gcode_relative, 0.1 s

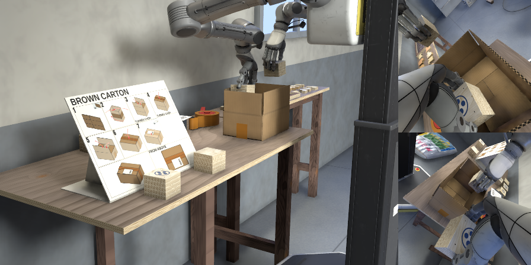R 483 -317 259, 14 -24 -96, -5 97 -25, 68, tips 12 10 134, 25 94 136, 8 94 135, -11 94 131. L 454 -28 192, 9 28 -96, -12 96 27, 68, tips 12 -9 134, 26 -94 136, 7 -94 136, -10 -93 131. Base. Camera -648 1622 485, 61 -75 -24, -78 -63 0

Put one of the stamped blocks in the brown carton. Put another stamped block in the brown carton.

T1 G91 G1 X0.0 Y0.0 Z0.0 A0.0 B0.0 C0.0 S53.5
T2 G91 G1 X0.7 Y2.1 Z-21.0 A0.0 B0.0 C0.0 S53.5
